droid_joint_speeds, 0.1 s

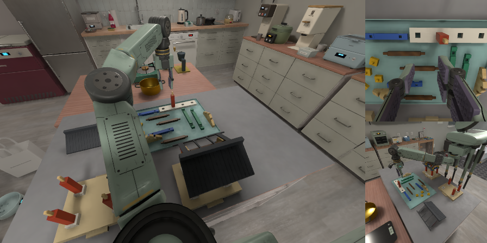R joints -16 113 93 52 69 103 -40, 849 -128 995, -2 0 -100, 4 -100 0, 36. Torso joints 599. Base. Camera 234 -25 1332, 68 -21 -70, -30 -95 0

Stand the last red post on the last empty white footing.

[0.61, -0.17, 0.19, -0.88, 0.18, 0.02, 0.32, 0.70, 0.000, 0.000, 0.000, 0.00]
